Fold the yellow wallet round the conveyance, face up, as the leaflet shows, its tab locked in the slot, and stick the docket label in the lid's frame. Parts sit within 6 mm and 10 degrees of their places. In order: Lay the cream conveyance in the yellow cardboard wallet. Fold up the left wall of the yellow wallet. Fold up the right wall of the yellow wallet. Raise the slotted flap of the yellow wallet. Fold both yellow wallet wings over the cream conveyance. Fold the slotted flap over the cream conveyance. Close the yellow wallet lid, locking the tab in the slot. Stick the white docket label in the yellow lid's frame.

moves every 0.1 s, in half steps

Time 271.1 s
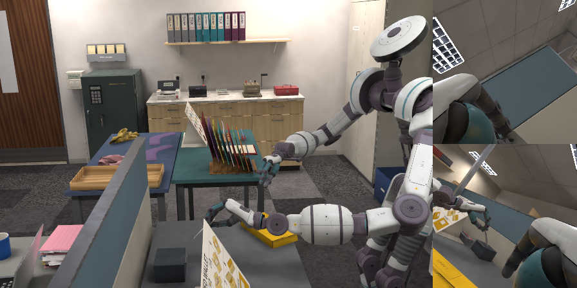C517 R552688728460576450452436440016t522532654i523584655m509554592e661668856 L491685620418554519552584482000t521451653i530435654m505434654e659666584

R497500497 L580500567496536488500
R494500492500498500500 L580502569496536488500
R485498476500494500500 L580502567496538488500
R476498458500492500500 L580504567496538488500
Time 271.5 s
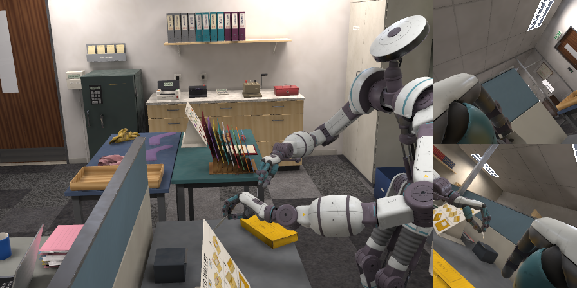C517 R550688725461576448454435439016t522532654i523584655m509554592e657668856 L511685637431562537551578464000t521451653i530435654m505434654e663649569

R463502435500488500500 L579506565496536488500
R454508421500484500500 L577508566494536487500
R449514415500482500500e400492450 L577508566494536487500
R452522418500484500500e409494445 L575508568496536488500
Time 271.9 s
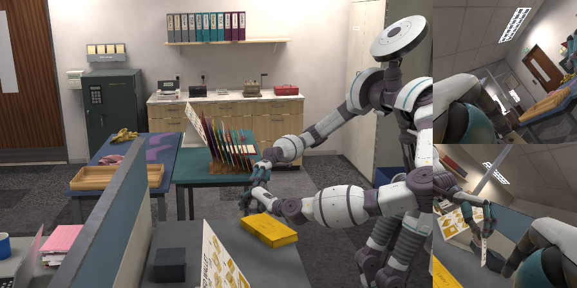C517 R541690710466576445460435435016t522532654i523584655m509554592e638668847 L526687650444568548547573451000t521451653i530435654m505434654e662633562

R463526432500486500500 L575512568496536488500
R472522450500490500500 L572512563496534488500
R483514473 L561508556496530488500
R494508487500498500500 L549506545495526491500
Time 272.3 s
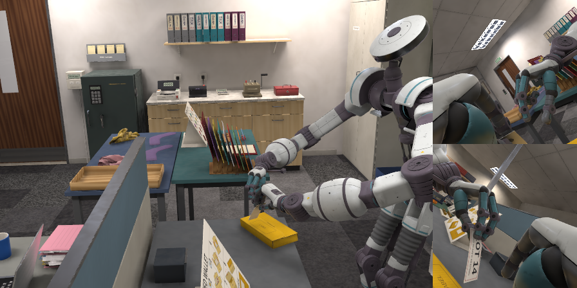C517 R535695698471576443465435432016t522532654i523584655m509554592e626667838 L544690665463573557539568438000t521451653i530435654m505434654e658623560

R497502497 L529504526498516494500
L509502508
hold
hold
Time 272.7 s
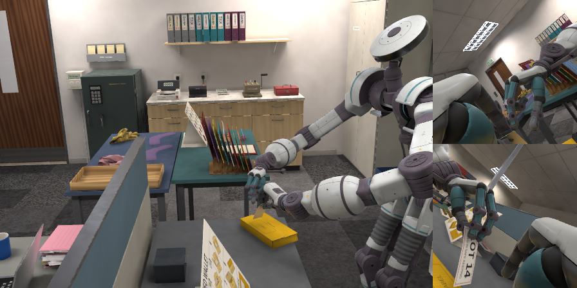C517 R535695698471576442465435432016t522532654i523584655m509554592e626667838 L546690667467574558537567436000t521451653i530435654m505434654e655621561

hold
hold
L498498501
R501500502
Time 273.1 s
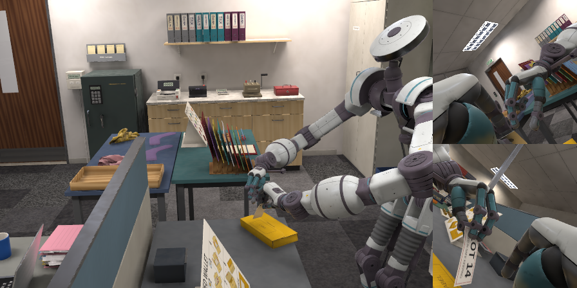C517 R535695698471576442465435432016t522532654i523584655m509554592e626667838 L546690667467574558537567435000t521451653i530435654m505434654e655620561

hold
hold
hold
L498506504
L495514509500498497500
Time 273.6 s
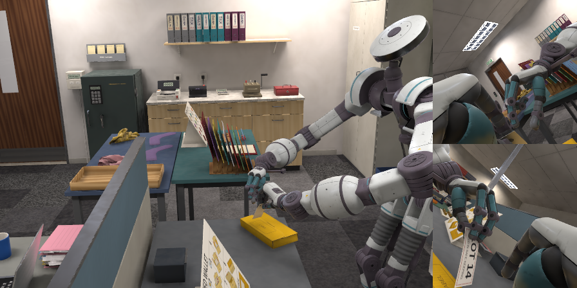C517 R535695698471576442465435432016t522532654i523584655m509554592e626667838 L546691668467574558537567435000t521451653i530435654m505434654e655621561

L493520513502496496500
L494522515503494497500
L497524513502496499500
L499526506500498497500
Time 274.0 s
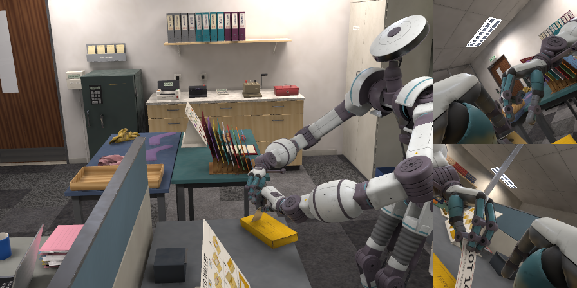C517 R535695698471576443465435432016t522532654i523584655m509554592e626667838 L545696671467574558540567437000t521451653i530435654m505434654e653625563

L499522498500498500500
L505522493
R499502496 L508520488t500492497i499506498m501505498
R500504490 L507516484
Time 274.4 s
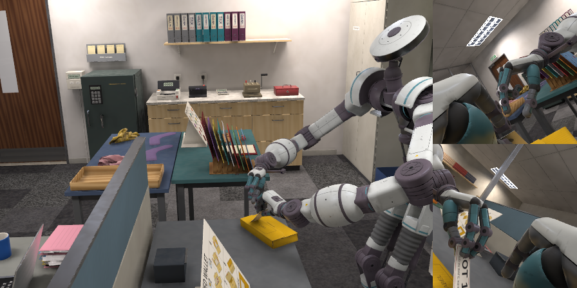C517 R535695697471576442465435432016t522532654i523584655m509554592e626667838 L546700669467574558541567438000t521451652i530435654m506434654e654628563

R498510478 L509518482e505500496
R496516467 L509520485
R496518460 L507520487
R494518458 L507520487
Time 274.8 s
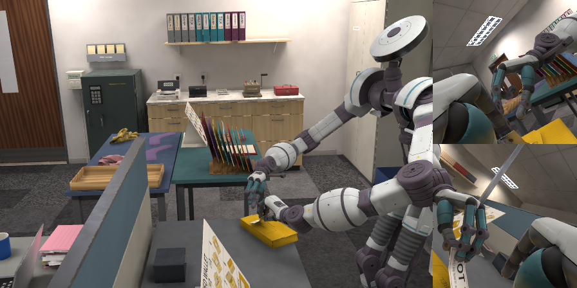C517 R534698690471576442465435432016t522532654i523584655m509554592e625671832 L547705666467574558541567438000t521451652i529435654m506435654e656629563

R496518460 L506520488
R497516464 L507522489
R497512477 L505520491
R500506487 L503516495
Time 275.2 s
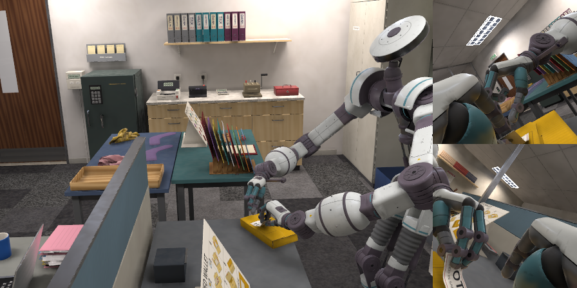C517 R533701684471576442465435432016t522532654i523584655m509554592e623675825 L549709663467574558541567438000t521451652i529435654m506435654e657631563

R499504496 L500508497
R500502500
hold
hold
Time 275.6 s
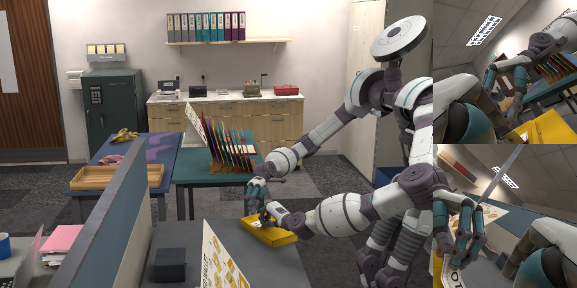C517 R533701684471576442465435432016t522532654i523584655m509554592e623676825 L549709663467574558541567438000t521451652i529435654m506435654e657631563

R502508490
R506514479
R508520475
R507522477
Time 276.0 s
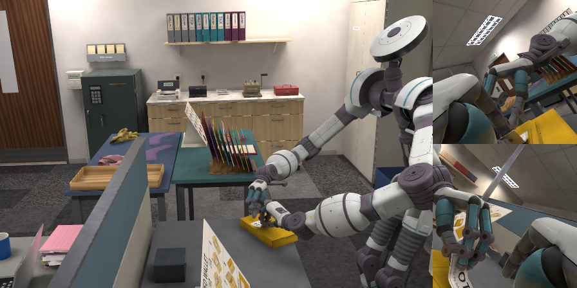C517 R534705680471576443465436432016t522532654i523584655m509554592e624678822 L549710663467574558541567438000t521451652i529435654m506435654e657631563

R506522482 L500500500
R506520488
R502516496
R502514499
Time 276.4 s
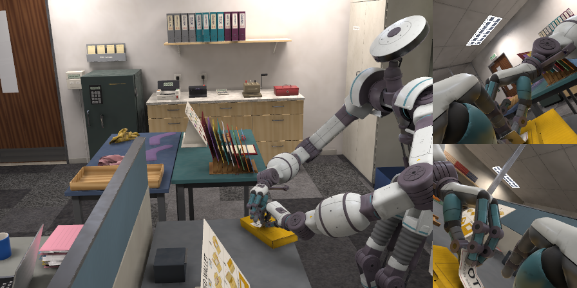C517 R535708677471576442465435432014t522534653i523584655m509554592e624680819 L549709663467574558541567438000t521451652i529435654m506435654e657631563

R500510500
hold
Rt499496500
Rt499495500
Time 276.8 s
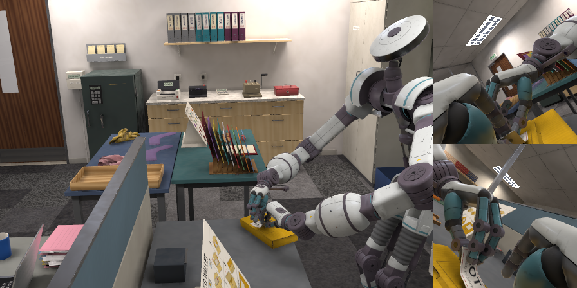C517 R535709678471576443465436432012t522536653i523584655m509554592e624680819 L549710663467574558541567438000t521451652i529435654m506435654e657631563

Rt499494500 Lt501494498i500505498m500503498
Rt499494501 Lt500498499i500502499m500501499
Rt499493501 L500500500t500501500i500499500m500499500
hold
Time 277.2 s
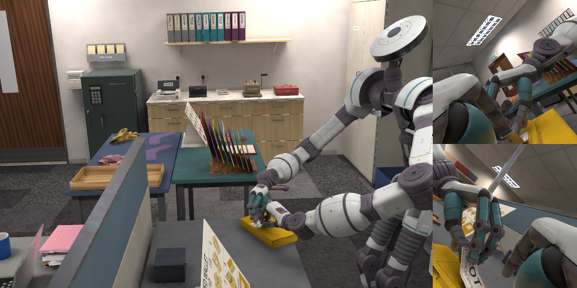C517 R535709677471576442465435432013t522535652i523584655m509554592e624680819 L549710663467574558541567438000t521452652i529434654m506434654e657631563

Rt499493502 Lt500501500i500499500m500499500
Rt499492502 Lt500501500i500499500m500499500
Lt500503500i500497500m500497500
R500506500t499491502 Lt500508500i500492500m500492500
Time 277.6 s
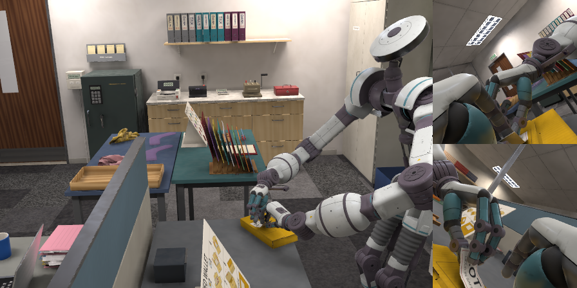C517 R535709677471576442465435432014t521535653i523584655m509554592e624680819 L549710663467574558541567438002t520454652i529432654m506432654e657631563

Lt501509500
Lt501509500
Rt499490501 Lt501506501
Lt501504501
